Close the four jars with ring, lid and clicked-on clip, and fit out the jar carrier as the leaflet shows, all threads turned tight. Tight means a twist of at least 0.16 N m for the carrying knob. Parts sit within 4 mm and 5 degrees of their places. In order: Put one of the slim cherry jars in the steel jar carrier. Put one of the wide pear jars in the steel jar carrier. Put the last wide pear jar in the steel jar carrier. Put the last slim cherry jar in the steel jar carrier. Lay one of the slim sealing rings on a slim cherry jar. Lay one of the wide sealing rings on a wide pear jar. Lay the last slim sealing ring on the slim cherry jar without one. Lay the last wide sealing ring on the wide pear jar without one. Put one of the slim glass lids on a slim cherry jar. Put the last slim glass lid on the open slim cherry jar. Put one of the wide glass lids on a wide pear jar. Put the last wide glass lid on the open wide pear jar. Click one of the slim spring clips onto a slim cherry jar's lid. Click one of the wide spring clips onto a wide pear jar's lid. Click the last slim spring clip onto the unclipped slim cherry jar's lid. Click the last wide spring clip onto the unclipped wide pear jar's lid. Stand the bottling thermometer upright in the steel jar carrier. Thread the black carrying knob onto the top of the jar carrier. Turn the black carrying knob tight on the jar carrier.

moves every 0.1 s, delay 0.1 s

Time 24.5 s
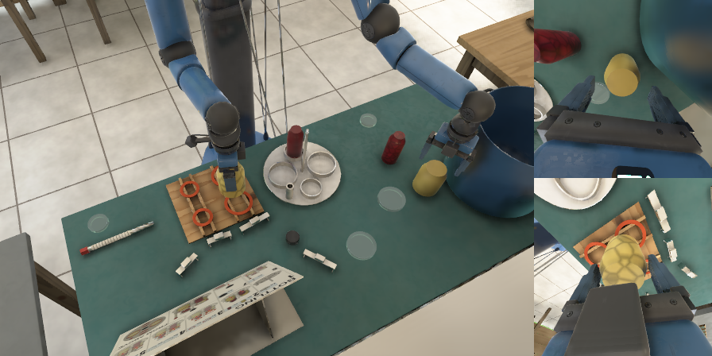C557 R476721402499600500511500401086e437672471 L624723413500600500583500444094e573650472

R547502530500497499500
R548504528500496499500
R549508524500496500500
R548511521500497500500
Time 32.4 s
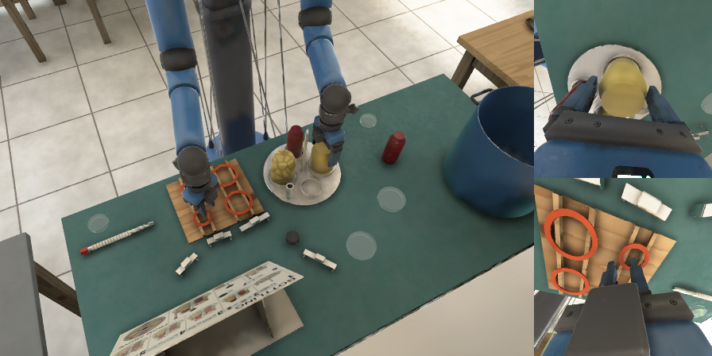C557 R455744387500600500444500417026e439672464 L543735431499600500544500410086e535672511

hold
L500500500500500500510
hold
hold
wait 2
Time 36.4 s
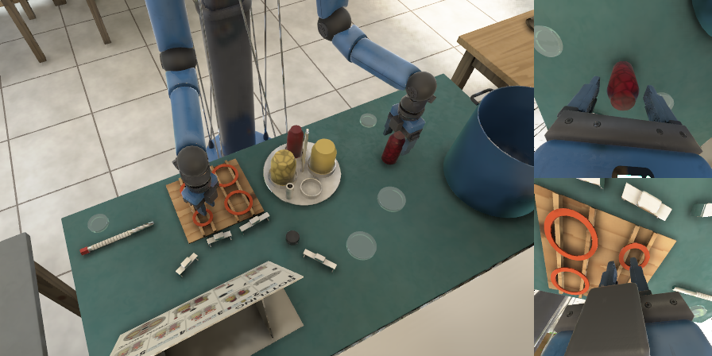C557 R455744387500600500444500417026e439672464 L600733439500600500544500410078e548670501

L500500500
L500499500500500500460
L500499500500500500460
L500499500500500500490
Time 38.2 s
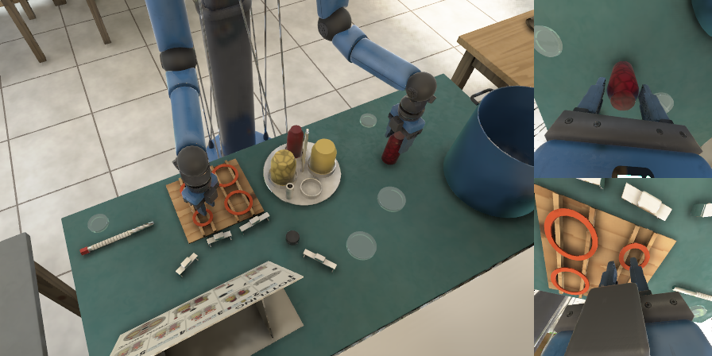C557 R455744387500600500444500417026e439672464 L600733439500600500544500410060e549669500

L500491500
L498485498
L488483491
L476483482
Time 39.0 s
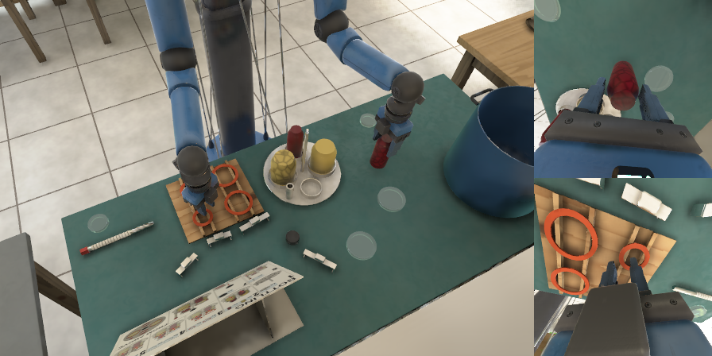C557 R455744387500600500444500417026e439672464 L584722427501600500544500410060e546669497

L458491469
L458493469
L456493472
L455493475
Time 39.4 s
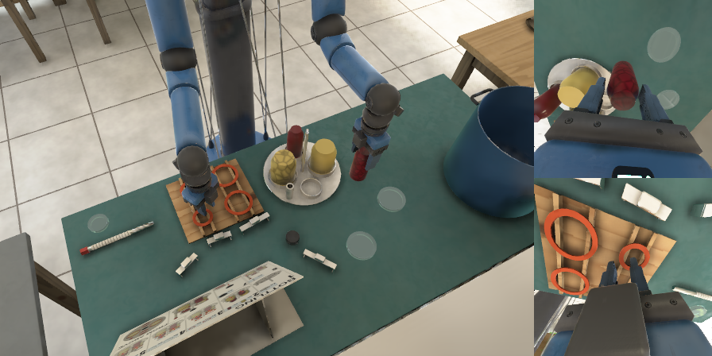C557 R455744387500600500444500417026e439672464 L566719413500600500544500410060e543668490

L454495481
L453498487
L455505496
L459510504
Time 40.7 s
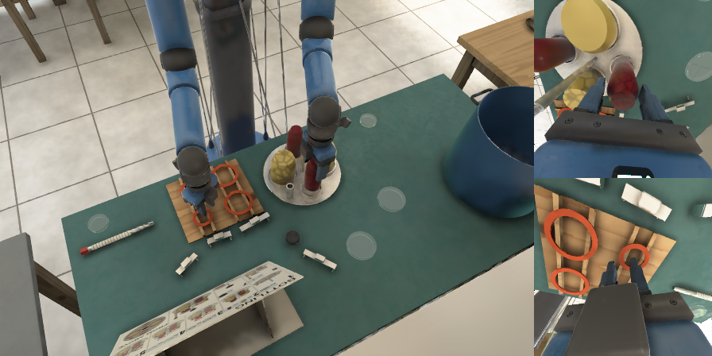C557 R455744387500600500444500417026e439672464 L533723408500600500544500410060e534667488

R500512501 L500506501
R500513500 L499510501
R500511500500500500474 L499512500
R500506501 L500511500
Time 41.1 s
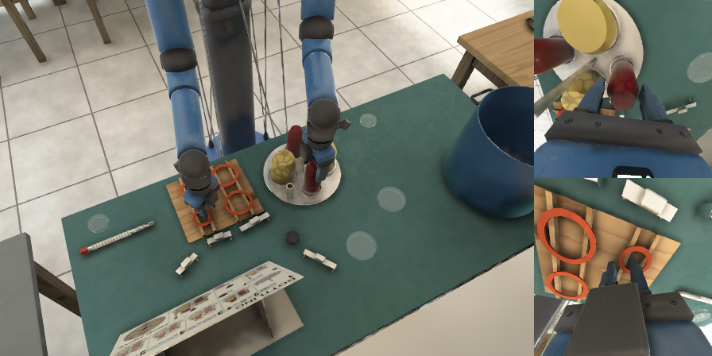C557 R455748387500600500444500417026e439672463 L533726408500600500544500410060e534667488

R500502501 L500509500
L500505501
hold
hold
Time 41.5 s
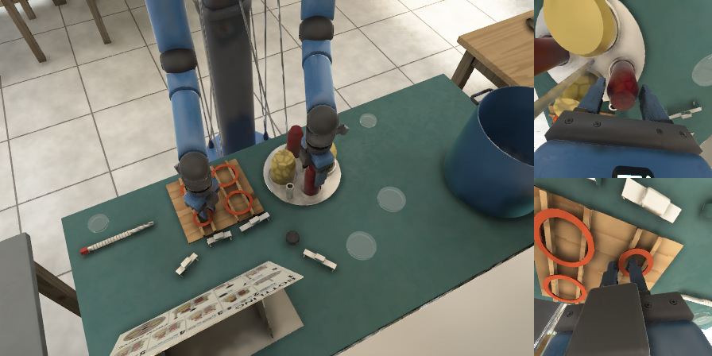C557 R455750387500600500444500417017e439672463 L533731408500600500544500410060e534667488

hold
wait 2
L500500500500500500512
hold
hold
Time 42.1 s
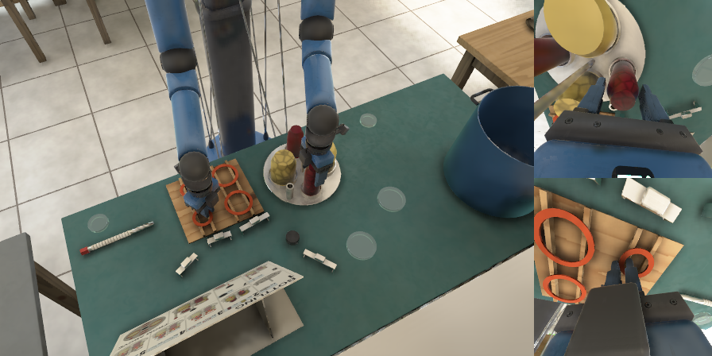C557 R455750387500600500444500417013e439672463 L533731408500600500544500410060e534667488

hold
hold
L500500501
hold
hold
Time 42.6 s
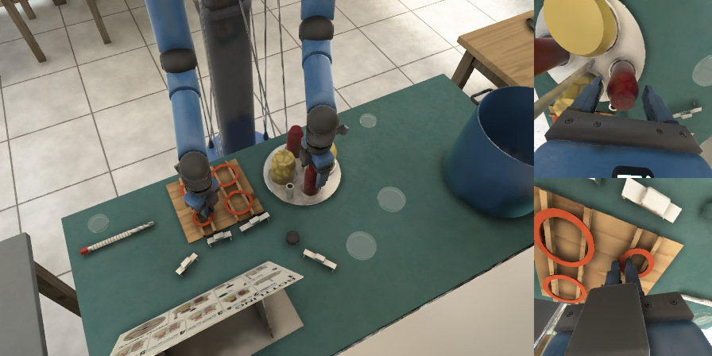C557 R455750387500600500444500417013e439672463 L533731408500600500544500410072e534667488

hold
R500493500 L500491500
R502486501 L500481500
R512480503 L500472500
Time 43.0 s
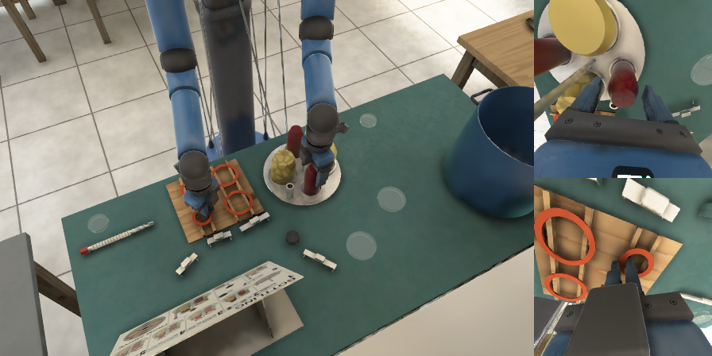C557 R455748387500600500444500417013e439672463 L533728408500600500544500410072e534667488

R524478507501500499500 L503467501
R535476510 L517473502
R542475512502500499500 L533483504
R544475512503500498500 L545489505
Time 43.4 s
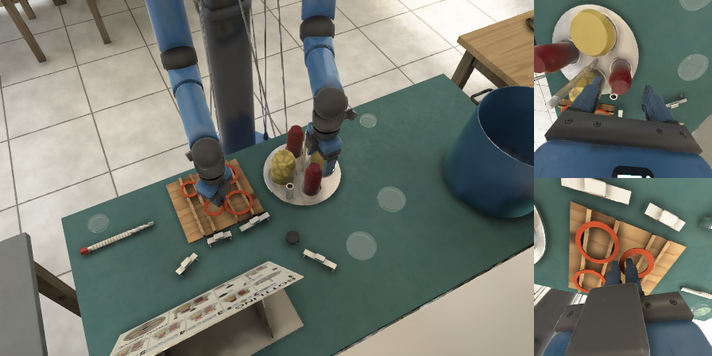C557 R467738391501600501444501417013e439672465 L538716409500600500544500410072e535667488

R545475512503499498500 L551494505
R546477513503499498500 L550503502
R546478513503500498500 L546513499
R546479513503500498500 L546519496
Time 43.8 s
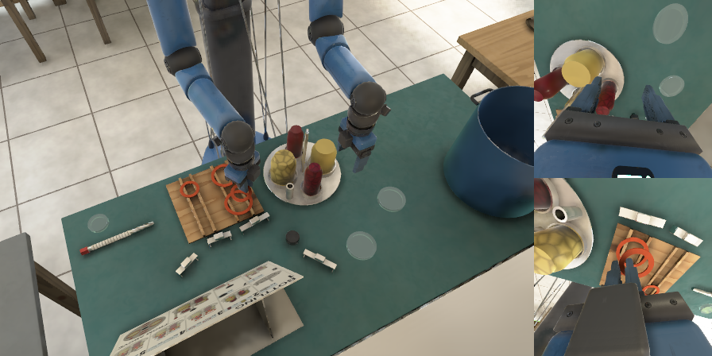C557 R487727397503600505445505417013e442672462 L560716410499600500544500410072e541667488

R547480514503500498500 L548522495
R547479513503500497500 L549522496
R547478513503500497500 L547519497
R547481514504500498500 L536514497
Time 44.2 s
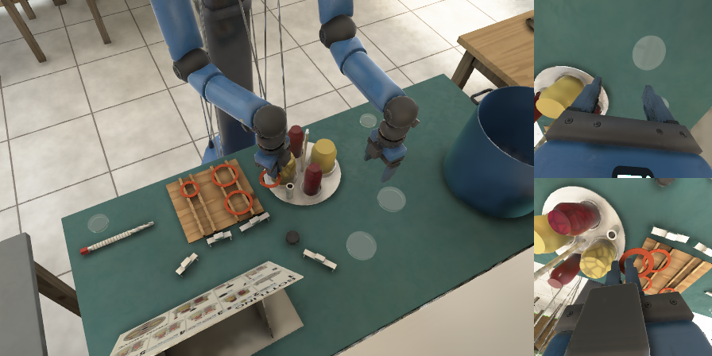C557 R508718403506599508445510417013e449671457 L581725409499600500544501410072e548664483

R547486514504500498500 L522510498
R547494514503500497500 L510505499
R544502515503500497500
R533506512
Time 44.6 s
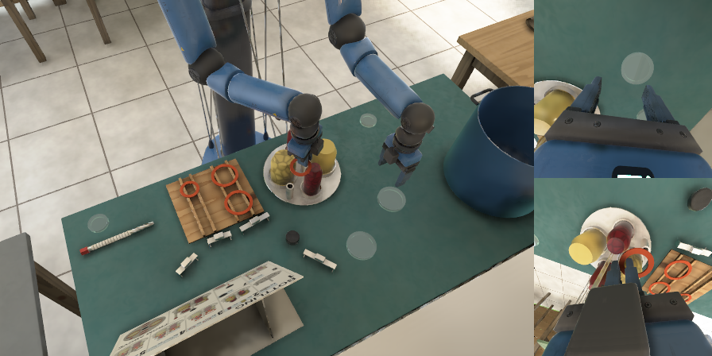C557 R529714410509599514445516418013e460667451 L590729408500600500544500410072e554661479

R520506507501501498500
R509503503
R502500500501500499500
hold
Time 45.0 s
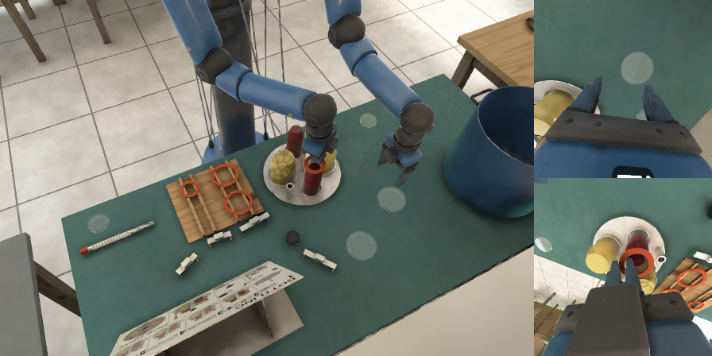C557 R536716413511598515445519418013e465666450 L589729408500600500544500410072e554661479

hold
R499502500501500499500 L500500500
R500503500502500498500
R500504500
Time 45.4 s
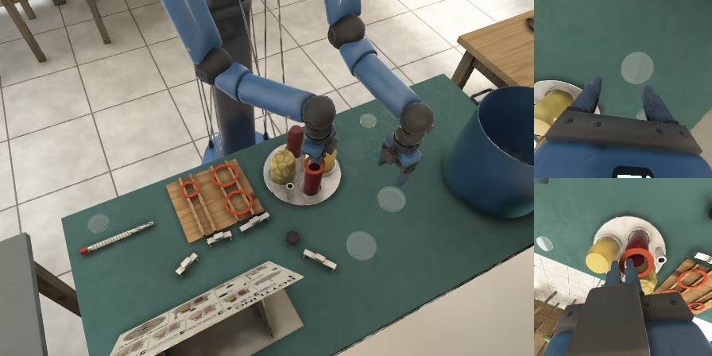C557 R536717412512598517446521419013e465666449 L589729408500600500544500410072e554661479

R500504500
R500504501
R501502502
hold
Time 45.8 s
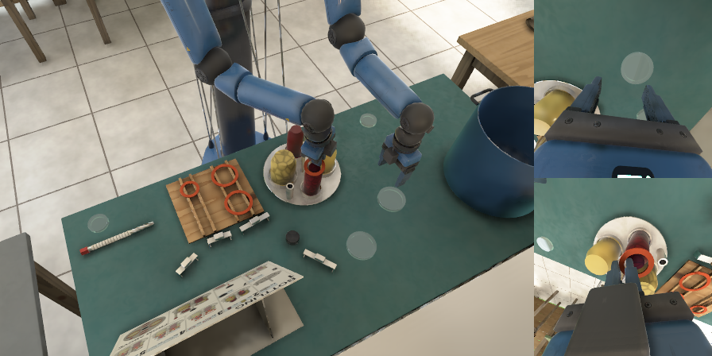C557 R536718412513598518446522419013e465666449 L589729408500600500544500410072e554661479

R500500501
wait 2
R500500500500500500510
R500500500500500500507
hold
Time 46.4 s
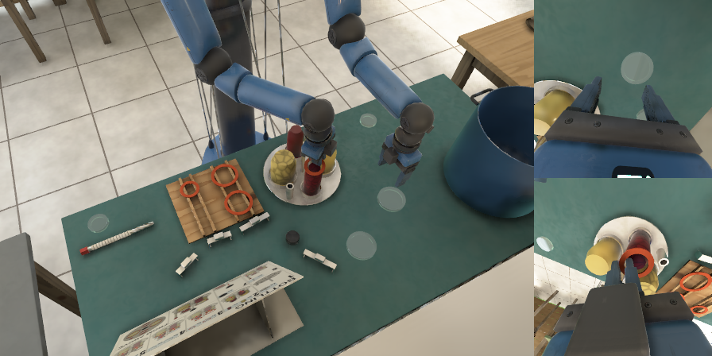C557 R537718413513598518446522419013e465666450 L589729408500600500544500410072e554661479

hold
hold
hold
hold
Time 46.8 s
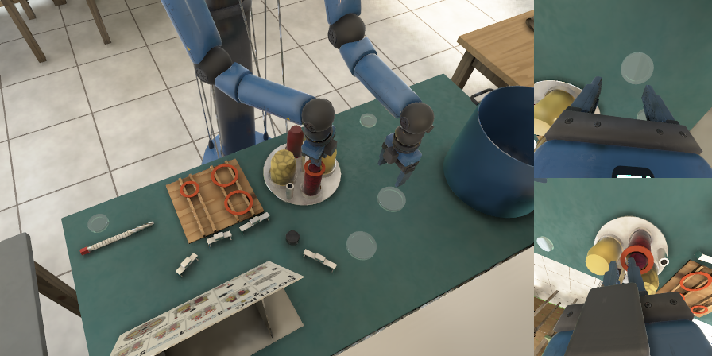C557 R537718413513598518446522419019e465666450 L589729408500600500544500410072e554661479

hold
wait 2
R498493500
R494487499 L499500499500500500460
R481485497 L493499495500501500460
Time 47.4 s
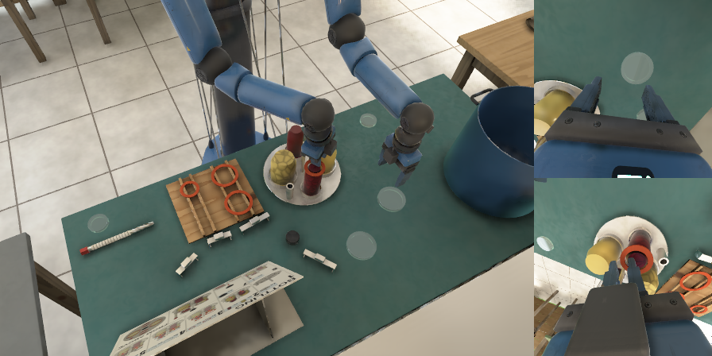C557 R536717413512598518446522419020e465666450 L589729408500600500544500410072e554661479

R466486496 L485498490500502500460
R454489495 L472497482500503500500
R448493495 L461497475500505500460
R445498495 L456497472500505500471
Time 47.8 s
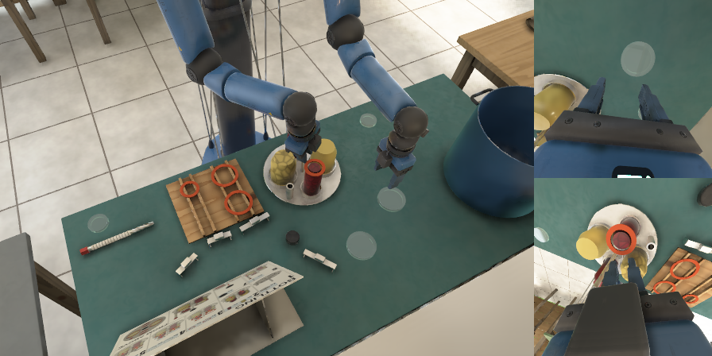C557 R523711411513598517446522419020e456669453 L583728403500600500541500409053e552661476

R445504495 L455498472500505500500
R447509495 L455498473500506500500
R447513496 L454498475500506500500
R447516497 L452498477499506501500
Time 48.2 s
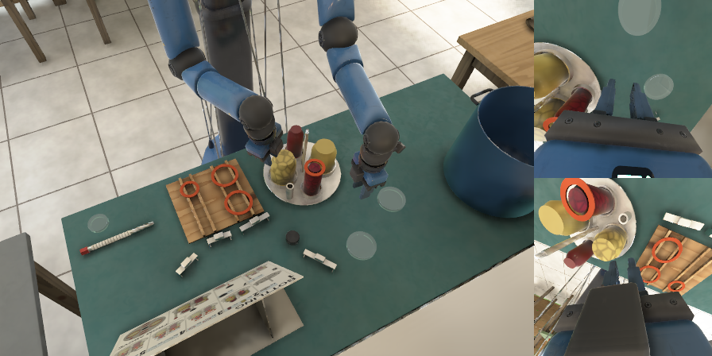C557 R499712409513598518446522419020e444671461 L563727391500600501534500406023e545657468

R448517497 L450498480499506501500
R447516497 L448499485500507500500
R446514497 L448500491500507500500
R446512497 L448502499500506500500
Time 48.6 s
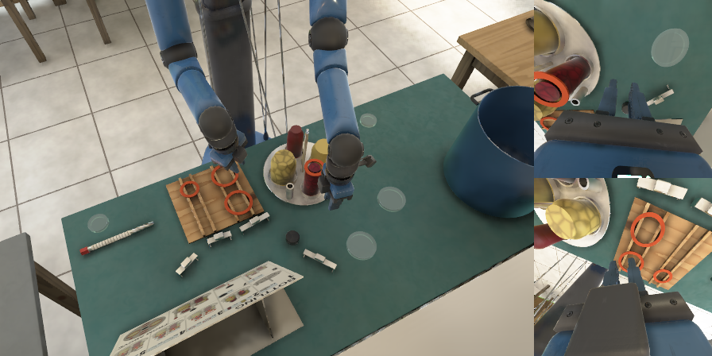C557 R476719407513597518446522419020e438672469 L541727382500600500524500403024e537652460

R446510497499500500500 L448503506500506501500
R446509498 L449505514500507501500
R446508497 L451507519500507500500
R446509497 L453510522500506500500
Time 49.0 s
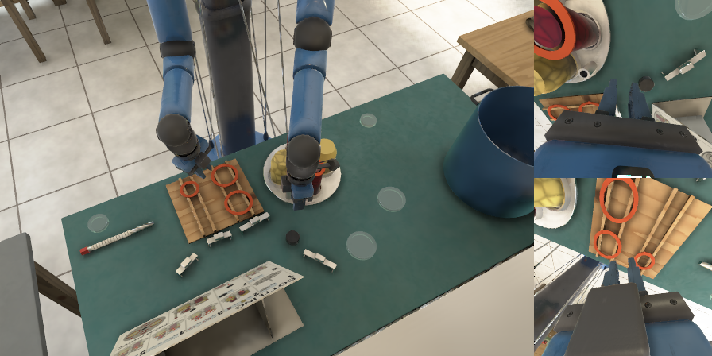C557 R452724406514597518446522419020e437672475 L518728384500600500514500401024e527652461

R450510497 L455513524500506501500
R462509498 L456516525500507501500
R475506498 L457518524500507500500
R488503499 L459520524500507500500
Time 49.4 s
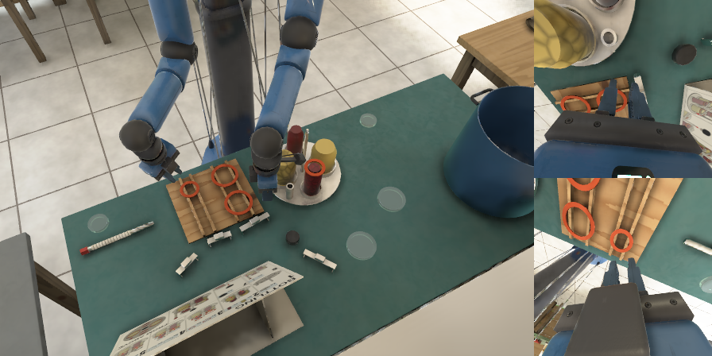C557 R431728405514597518446523419020e438672473 L497734394500600500504500400024e520656468

R496500500 L462520522500507501500
L471516517500505501500
R500500500 L481510510500503500500
L491504504
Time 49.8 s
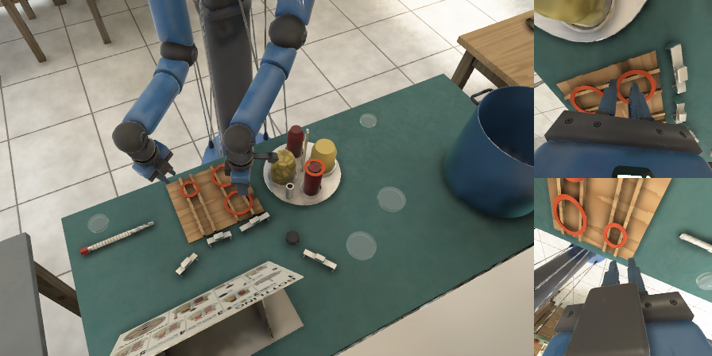C557 R428728404513598518446522419020e438672472 L481743403500600500495500400024e513657471

hold
hold
hold
hold
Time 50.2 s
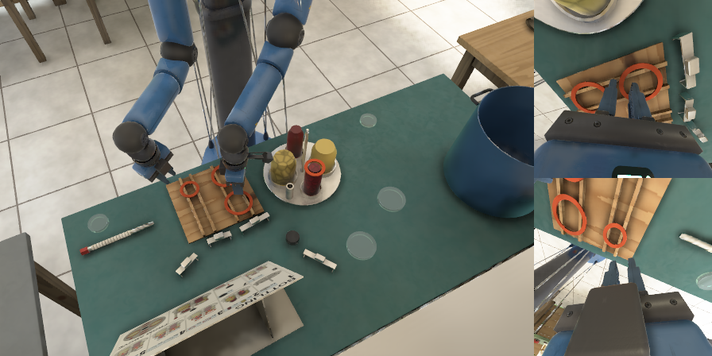C557 R428728404513598518446522419020e438672472 L479744404501600500493500400024e511656471

hold
L500501500
hold
hold
hold
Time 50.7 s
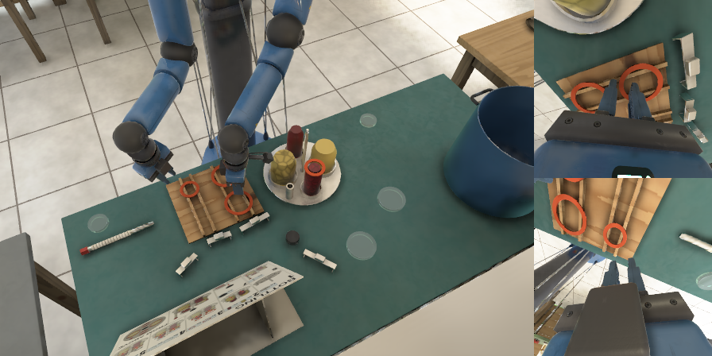C557 R428728404513598518446522419020e438672472 L479744404500600500493500400024e511656471

L501506501
L500512502
L500514501
L500511500499500501500
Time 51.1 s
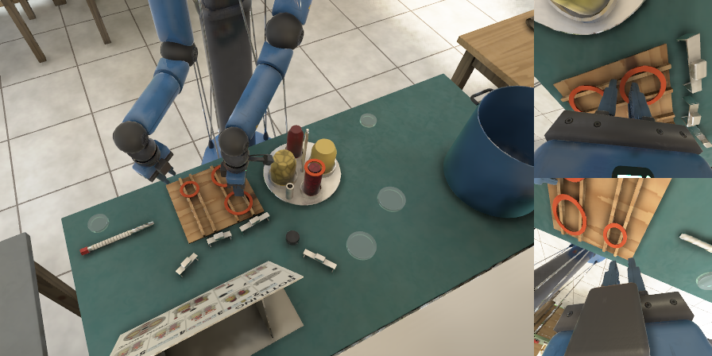C557 R428728404513598518446522419020e438672472 L479748405501600501493501400024e511655470

L500506500
L500502501500500500500
hold
L500500500500500500476
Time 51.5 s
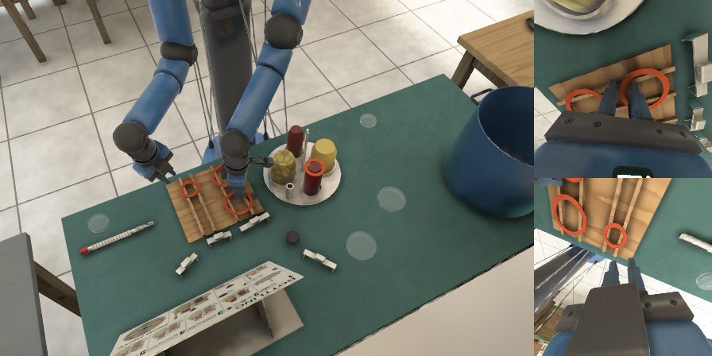C557 R428728404513598518446522419020e438672472 L479750405500600500494500400024e510654468

hold
hold
hold
hold
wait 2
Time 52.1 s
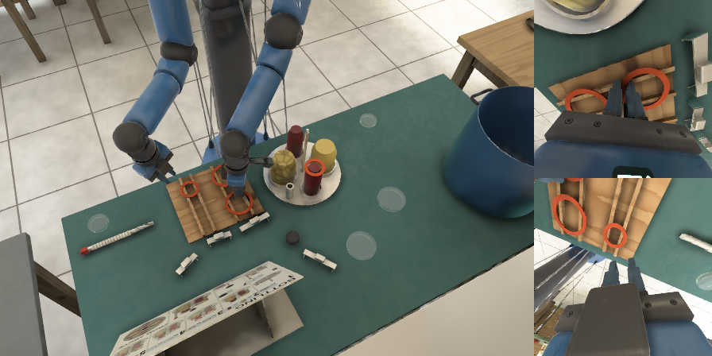C557 R428728404513598518446522419020e438672472 L479750405500600500494500400011e510654468

hold
R502501500500503501507 L500492500
R504503500499506501500 L501482501500499500500
R506505501499511502500 L507471505501496500500
